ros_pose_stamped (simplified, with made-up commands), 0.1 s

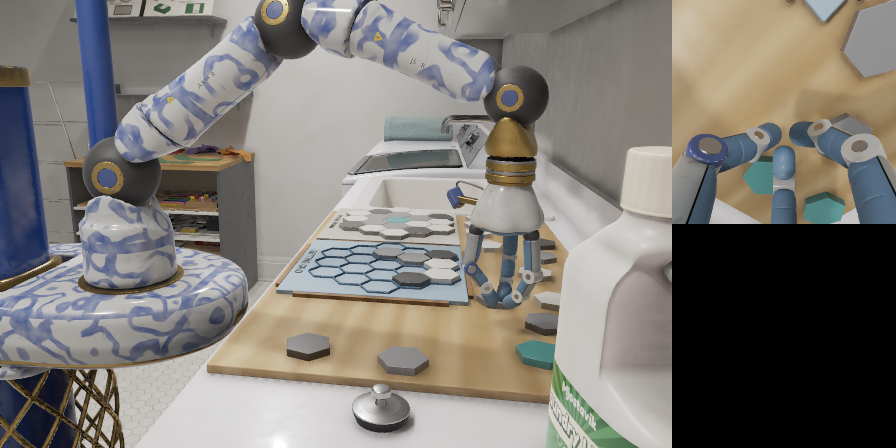R 622 -72 63, 1 0 -100, 97 23 1, 9, tips 0 -11 147, 11 7 147, -11 7 146. Base. Camera 526 -784 328, -16 96 -24, 99 17 0
pose: {position: {x: 0.6224, y: -0.0715, z: 0.0632}, orientation: {x: 0.619, y: 0.786, z: 0.003, w: 0.001}}
gripper: {position: 0.0089}
thumb: {thumb_x: 0.0000, thumb_y: -0.0111, thumb_z: 0.1467}
index: {index_x: 0.0113, index_y: 0.0069, index_z: 0.1465}
middle: {middle_x: -0.0112, middle_y: 0.0065, middle_z: 0.1462}
base: {forward: 0.0000, left: 0.0000, turn_left: 0.000}

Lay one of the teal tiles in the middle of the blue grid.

pose: {position: {x: 0.6224, y: -0.0716, z: 0.0632}, orientation: {x: 0.619, y: 0.786, z: 0.003, w: 0.001}}
gripper: {position: 0.0401}
thumb: {thumb_x: 0.0000, thumb_y: -0.0301, thumb_z: 0.1467}
index: {index_x: 0.0263, index_y: 0.0149, index_z: 0.1465}
middle: {middle_x: -0.0262, middle_y: 0.0155, middle_z: 0.1462}
base: {forward: 0.0002, left: 0.0000, turn_left: 0.000}
